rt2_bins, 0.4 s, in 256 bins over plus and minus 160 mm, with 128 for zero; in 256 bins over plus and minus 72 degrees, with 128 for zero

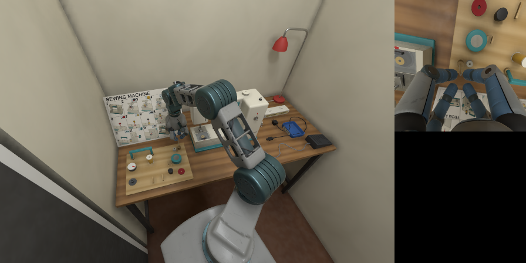R 601 -40 846, 0 0 -100, 71 70 0, 22, tips 0 -20 158, 21 0 158, 0 20 157, -21 0 157. Base. Head -26 47. Camera 11 128 1533, 61 -30 -74, -44 -90 0

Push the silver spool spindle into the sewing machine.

0 128 128 104 128 128 128 221 128 128 128 128 128 128 128 128 128 128 128 128 128 128 128 128 128
